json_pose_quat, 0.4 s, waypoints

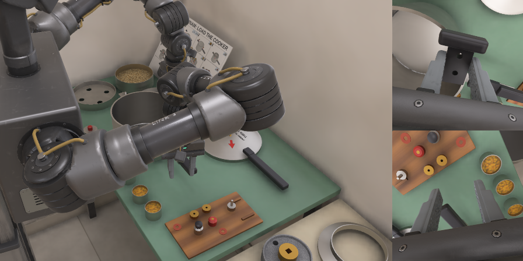R 376 -95 197, 0 0 -100, -98 20 0, 44. L 484 223 210, 0 0 -100, 29 -96 0, 31. Base. Camera 63 -847 988, 33 71 -62, 92 -40 3
{"right": {"position": [0.376, -0.095, 0.197], "rotation": [0.003, -0.631, 0.776, 0.000], "gripper": 0.044}, "left": {"position": [0.484, 0.223, 0.210], "rotation": [0.000, 0.989, 0.145, 0.002], "gripper": 0.031}, "base": [0.000, 0.000, 0.000]}

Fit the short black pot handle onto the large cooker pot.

{"left": {"position": [0.454, 0.332, 0.223], "rotation": [-0.003, 0.900, 0.435, 0.003], "gripper": 0.000}}
